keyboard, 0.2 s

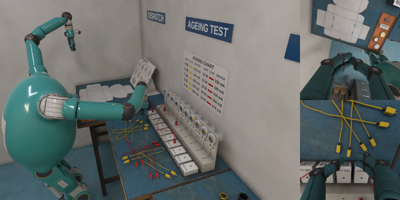R -62 753 1225, 4 100 3, -39 -1 92, 25, tips 0 -22 145, 12 20 146, -12 20 146. L -617 357 1641, 0 100 0, 54 0 -84, 0, tips 0 6 145, 12 -3 146, -12 -3 146. Base. Camera 824, -2 45 89, 100 3 0

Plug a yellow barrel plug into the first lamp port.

R> f3
